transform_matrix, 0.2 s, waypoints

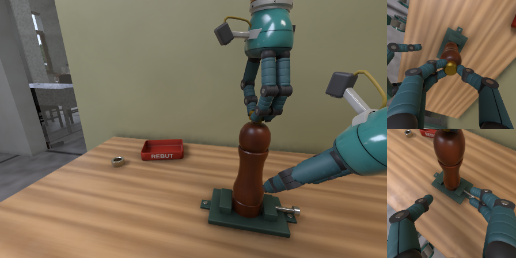R 456 -34 141, 47 47 -75, 71 -71 0, 71, tips 0 -45 146, 12 43 147, -12 43 147. L 521 29 221, -1 1 -100, 87 50 0, 16, tips 0 17 145, 12 -16 146, -12 -16 147. Base. Head 20 19. Camera 196 31 293, 89 32 -33, 34 -94 0
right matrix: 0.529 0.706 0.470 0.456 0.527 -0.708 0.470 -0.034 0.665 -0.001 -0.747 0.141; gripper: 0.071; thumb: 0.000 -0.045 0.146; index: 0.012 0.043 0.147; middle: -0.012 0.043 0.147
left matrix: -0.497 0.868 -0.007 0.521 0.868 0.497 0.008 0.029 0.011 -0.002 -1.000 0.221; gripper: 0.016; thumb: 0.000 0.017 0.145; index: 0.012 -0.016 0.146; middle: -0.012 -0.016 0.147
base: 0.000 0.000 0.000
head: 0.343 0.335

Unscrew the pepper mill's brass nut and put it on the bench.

right matrix: 0.529 0.706 0.470 0.455 0.527 -0.708 0.470 -0.034 0.665 -0.001 -0.747 0.141; index: 0.012 0.044 0.147; middle: -0.012 0.044 0.147
left matrix: -0.989 0.145 -0.007 0.519 0.145 0.989 0.005 0.030 0.008 0.004 -1.000 0.222; gripper: 0.002; thumb: 0.000 -0.007 0.133; index: 0.012 0.003 0.138; middle: -0.012 0.004 0.138
